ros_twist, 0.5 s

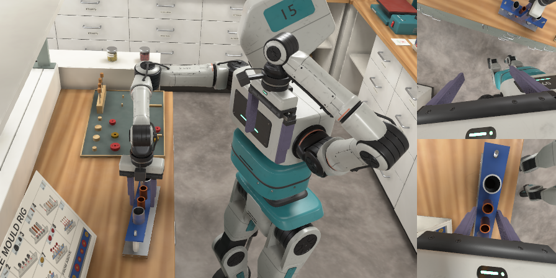R 476 -59 92, 1 1 -100, -86 51 0, 54. L 252 215 455, 0 0 -100, 0 -100 0, 128. Base. Camera 870 971 1169, -41 -69 -60, -88 47 7

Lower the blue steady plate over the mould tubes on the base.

right_twist: {linear: {x: 0.000, y: -0.001, z: -0.001}, angular: {x: 0.00, y: 0.01, z: 0.00}}
right_gripper: {position: 0.073}
left_twist: {linear: {x: 0.000, y: 0.000, z: 0.000}, angular: {x: 0.00, y: 0.00, z: 0.00}}
left_gripper: {position: 0.128}
cmd_vel: {linear: {x: 0.000, y: 0.000}, angular: {z: 0.000}}
